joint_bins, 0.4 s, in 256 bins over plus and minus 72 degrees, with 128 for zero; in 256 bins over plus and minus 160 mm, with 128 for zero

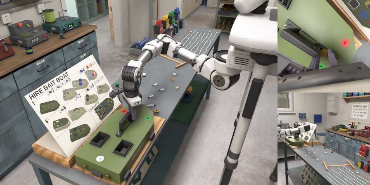R joints 19 102 -86 113 -77 89 42, 588 279 101, -1 0 -100, 80 -60 0, 26. Torso joints 630. Base. Camera 164 1027 790, 39 -74 -55, -89 -45 -2

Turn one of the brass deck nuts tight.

127 122 132 128 124 134 64 75 128 128 128 128
